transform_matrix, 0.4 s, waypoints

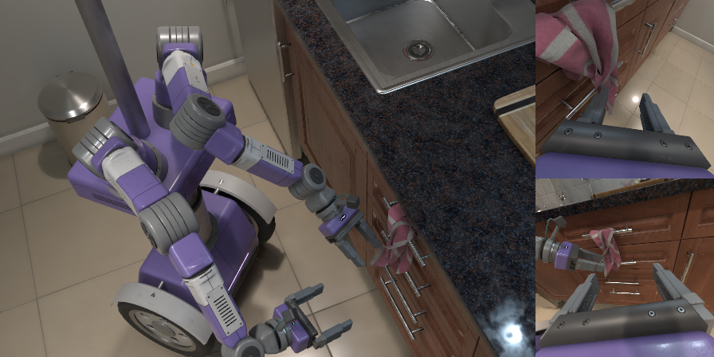R 606 -262 806, 52 81 -26, 84 -54 0, 94. L 614 -65 731, 75 -23 -62, -30 -95 0, 55. Camera 893 -851 2148, -33 51 -79, 90 42 -11
right matrix: 0.139 0.841 0.523 0.606 0.218 -0.541 0.812 -0.262 0.966 0.001 -0.259 0.806; gripper: 0.094
left matrix: 0.587 -0.298 0.753 0.614 -0.184 -0.955 -0.235 -0.065 0.788 0.000 -0.615 0.731; gripper: 0.055

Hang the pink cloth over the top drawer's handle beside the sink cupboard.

right matrix: 0.139 0.841 0.523 0.606 0.219 -0.541 0.812 -0.262 0.966 0.001 -0.259 0.806
left matrix: 0.588 -0.296 0.753 0.556 -0.184 -0.955 -0.233 -0.057 0.788 -0.001 -0.616 0.787; gripper: 0.094
